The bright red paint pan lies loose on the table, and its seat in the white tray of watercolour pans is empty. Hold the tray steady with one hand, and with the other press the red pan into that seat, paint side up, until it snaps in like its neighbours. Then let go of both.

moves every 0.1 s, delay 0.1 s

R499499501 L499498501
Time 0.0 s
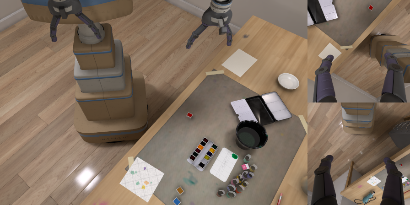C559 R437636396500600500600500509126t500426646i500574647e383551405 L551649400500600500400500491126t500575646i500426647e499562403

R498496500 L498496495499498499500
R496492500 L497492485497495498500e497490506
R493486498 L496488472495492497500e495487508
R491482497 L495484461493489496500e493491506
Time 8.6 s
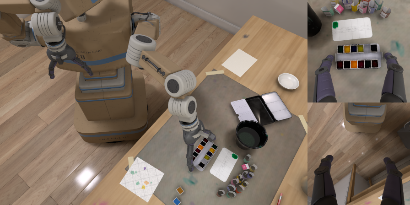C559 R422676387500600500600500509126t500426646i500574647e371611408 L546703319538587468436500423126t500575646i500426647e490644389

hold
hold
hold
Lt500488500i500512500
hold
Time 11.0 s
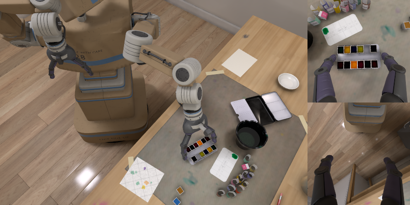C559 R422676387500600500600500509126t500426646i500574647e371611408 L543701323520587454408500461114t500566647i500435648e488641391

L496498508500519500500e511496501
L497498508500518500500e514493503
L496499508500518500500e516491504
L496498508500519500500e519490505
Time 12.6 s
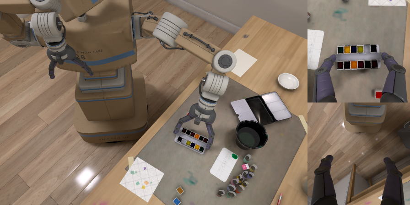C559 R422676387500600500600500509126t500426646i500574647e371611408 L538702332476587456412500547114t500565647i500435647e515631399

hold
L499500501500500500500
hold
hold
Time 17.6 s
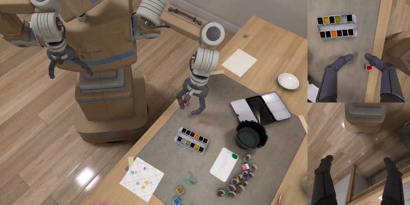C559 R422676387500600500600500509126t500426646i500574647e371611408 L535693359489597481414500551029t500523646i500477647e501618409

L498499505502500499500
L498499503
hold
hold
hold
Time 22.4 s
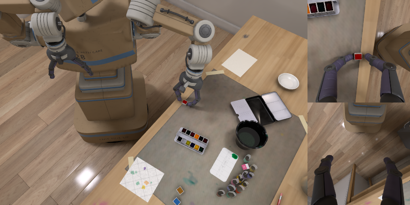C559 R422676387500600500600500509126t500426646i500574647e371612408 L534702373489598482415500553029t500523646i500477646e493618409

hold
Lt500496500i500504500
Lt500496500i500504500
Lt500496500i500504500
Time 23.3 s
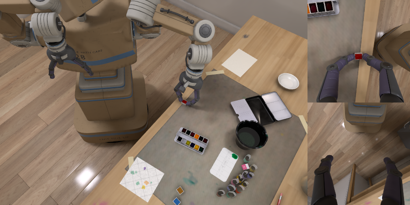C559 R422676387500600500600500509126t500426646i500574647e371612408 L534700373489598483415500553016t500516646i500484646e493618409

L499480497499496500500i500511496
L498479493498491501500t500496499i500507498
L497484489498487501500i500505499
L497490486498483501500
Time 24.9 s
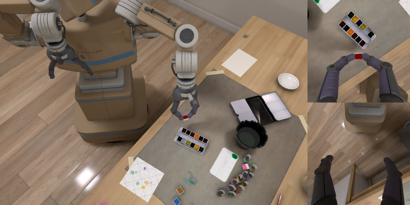C559 R422676387500600500600500509126t500426646i500574647e371611408 L531692349509594469407497464016t500516646i500483647e484619410

L497498484498482500500
L497497484497482500500
L497498485497482501500
L497498484497482501500
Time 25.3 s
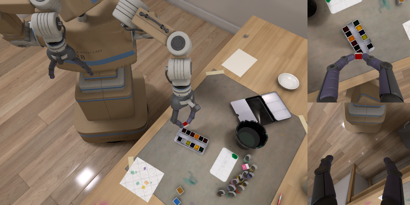C559 R422676387500600500600500509126t500426646i500574647e371611408 L530692342517594469420495441016t500516646i500483647e483621408

L497498484497482500500
L497497485497482500500
L497498485497482500500
L497500486497484500500
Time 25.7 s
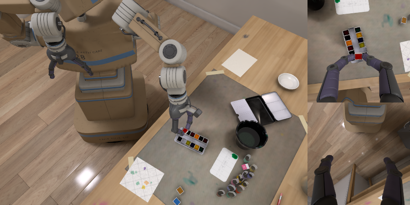C559 R422676387500600500600500509126t500426646i500574647e371611408 L530692334525592471441491420016t500516646i500483647e483623405

L497504489498487501500e503511488
L498506492499490501500
L499508496499495500500
L500508499
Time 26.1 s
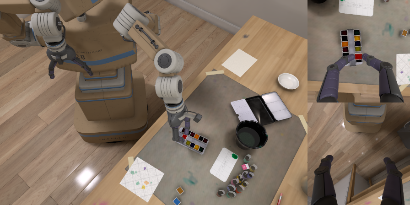C559 R422676387500600500600500509126t500426646i500574647e371611408 L529695330528592473451490414016t500516646i500483647e483627402

L500504501
hold
hold
L500502501
L500506501
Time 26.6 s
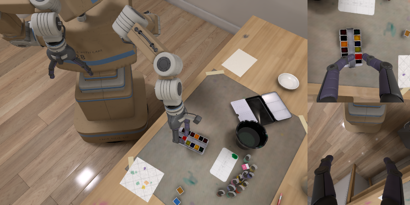C559 R422676387500600500600500509126t500426646i500574647e371611408 L529696330528592473451490414016t500516646i500483647e482627401

L500506501
L500503502
L499501502e504499500
L498500502501500500500e506498500
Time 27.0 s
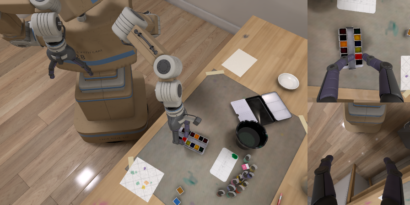C559 R422676387500600500600500509126t500426646i500574647e371611408 L529699331528592473451490414016t500516646i500483647e482628401

L498499502502501503500e513499497
L499498500503501507500
L501499500504500509500
L502499500505500508500
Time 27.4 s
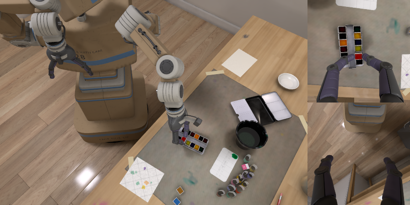C559 R422676387500600500600500509126t500426646i500574647e371611408 L529699331522595476451490414016t500516646i500483647e490627400

L500499500506500505500e527510490
L499499500507500502500
L499500500508500499500
L500499500506500498500
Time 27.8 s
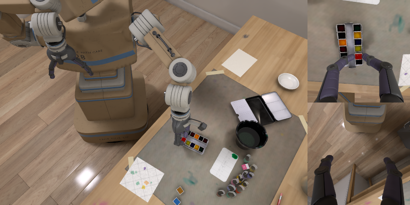C559 R422676387500600500600500509126t500426646i500574647e371611408 L529700330516598487451497413016t500516646i500483647e499630397

L499498500503500498500
hold
hold
hold
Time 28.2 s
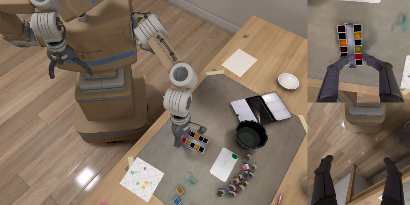C559 R422676387500600500600500509126t500426646i500574647e371611408 L529700330518598490451500413016t500516646i500483647e500632396

L500499501e506507495
L500499500
L500500500501500500500
L499501501
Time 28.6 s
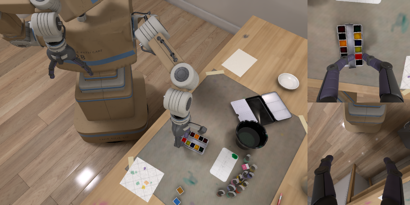C559 R422676387500600500600500509126t500426646i500574647e371611408 L530700330518598490451500413016t500516646i500483647e501633395

L499501502
L499501502
hold
hold
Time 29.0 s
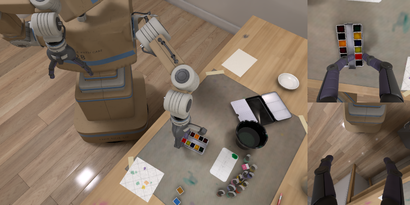C559 R422676387500600500600500509126t500426646i500574647e371611408 L530701330518598491451501413017t500517646i500483647e501633395

hold
Lt500498499i500503499
Lt500499500i500501500
Lt500502500i500498500
Lt500503500i500497500
hold
Lt500502500
hold
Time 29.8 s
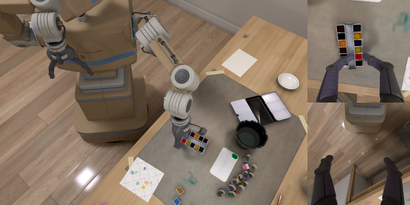C559 R422676387500600500600500509126t500426646i500574647e371611408 L530701330518598491451501413023t500520646i500480647e501633395

Lt500501500
L499497501
L499494501
L499490502
L499487502
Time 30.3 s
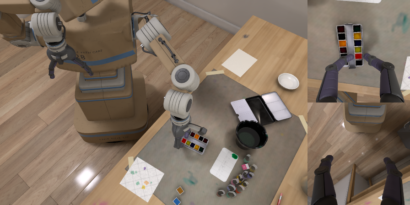C559 R422676387500600500600500509126t500426646i500574647e371611408 L530699330518598491451501413024t500520646i500480647e502633395

L499488502
hold
hold
hold
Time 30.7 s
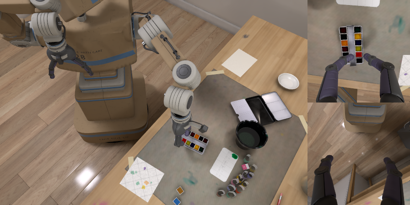C559 R422676387500600500600500509126t500426646i500574647e371611408 L530696330518598491451501413024t500520646i500480647e503632396

R500499499501502499500 L500498502499503499500t500512500i500489500
R501499497502503498500 L501498502498508499500t500524500i500477500
R502499495503504497500e499501497 L501498502497513499500t500533500i500467500e494502498
R503498494504506496500e499501498 L502498503496516499500t500536500i500462500
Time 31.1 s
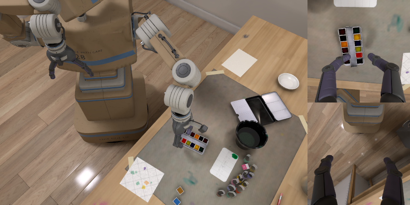C559 R423676386502600503600498505126t500426646i500574647e371612407 L530696330518597486442499418065t500543647i500461648e500632396

R503498493504507496500e500502496 L502498504496517499500t500532499i500466499
R503498492504507496500e500504493 L502498504496518499500t500519499i500477498
R504498493505507496500e500504493 L502498503496518499500
R504498493505507496500 L503498503496518499500t500503500
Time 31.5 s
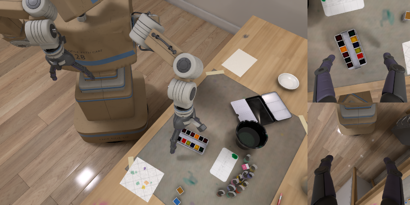C559 R426675382509599510599492493126t500426646i500574647e371613405 L532696330513596475421495439126t500573646i500427646e495631397

R504498492505507496500 L503497503496518499500i500499500
R503499492504507496500 L503497503496518499500t500501500
R503499493504507496500e497504493 L503498503496518498500
R503498493505506496500 L503498503496518498500
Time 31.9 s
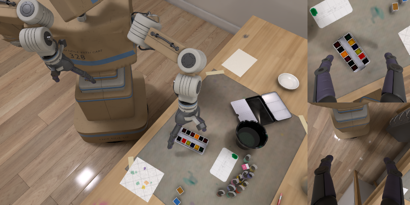C559 R427675379515598515598488484126t500426646i500574647e370614402 L533696331508594468409494459126t500575646i500426646e494630397

R503498493505506496500 L502498503496518499500
R504498493504507496500 L503498502496518499500e512496502
R504498493504507496500 L503498503496518499500
R503498493505507496500 L503498503496518499500e515497502
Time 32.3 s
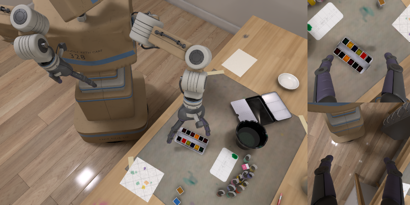C559 R430674375523595521595483472126t500426646i500574647e370617399 L534695331499592460401494489126t500575646i500426646e497629398

R503498492505507496500 L503499503496518499500
R503498492504507496500 L503498502496518499500e519499502
R503499493504507496500e495507492 L503498502496518499500
R503499493505507496500e494507492 L503497502496518499500e522500503
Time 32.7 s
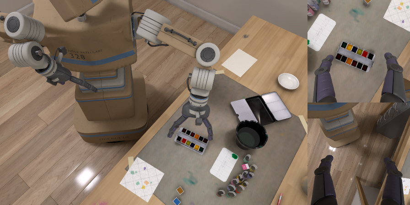C559 R432674371530592525590481461126t500426646i500574647e369619396 L536695332489589457401496516126t500575646i500426646e503628399

R503498493505507496500 L503497503496518499500
R504498494504507495500 L503497503496518499500e524501504
R503499495504506496500 L502499502497516499500
R502499495504505497500 L502498501497514499500e521504503
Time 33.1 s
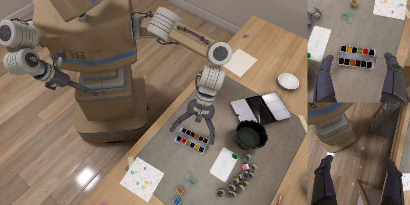C559 R434674368538588528585479452126t500426646i500574647e366622392 L537695332480587456408499540126t500575646i500426646e512628401

R501498496502503498500 L501498502498510499500
R501498498501502498500 L500497502498507500500e512502503
R500499500501502499500
hold
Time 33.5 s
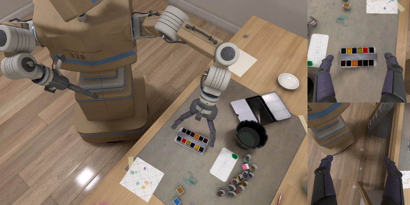C559 R435673367540587528583479448126t500426646i500574647e366623391 L538695332476587456412500548126t500575646i500426646e517628403

hold
hold
L499504501
L500510501
L500514501
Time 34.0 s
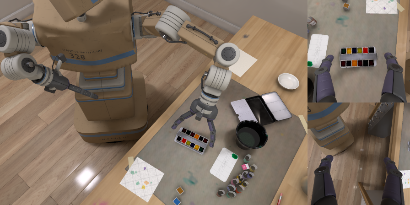C559 R435673367540587528583478448126t500426646i500574647e366623391 L538696332476587456412500547126t500575646i500426646e517629402

L499513501
L499510501
L499506501
hold
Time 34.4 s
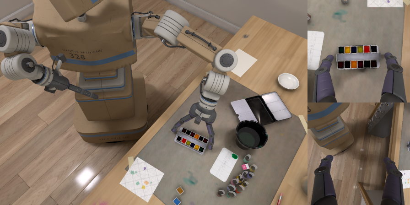C559 R435673367540587528583478448126t500426646i500574647e366623391 L538702332476587456412500547126t500575646i500426646e516631400

hold
hold
hold
R503500498502503498500 Lt500494500i500506500
R508502494504506496500 Lt500488500i500512500
